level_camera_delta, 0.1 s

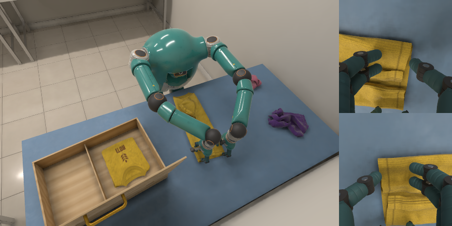R 223 984 422, -4 100 7, -33 -8 94, 39, tips 0 -29 145, 12 27 146, -12 27 146. L 345 984 459, -3 100 7, 30 8 -95, 39, tips 0 29 145, 12 -27 146, -12 -27 146. Base. Camera 1030, 4 82 57, 100 -5 0

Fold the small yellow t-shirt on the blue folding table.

R500511505499500499501t500500500i500499500m500499500 L500511502499500500501t500500500i500500500m500500500 B500500500
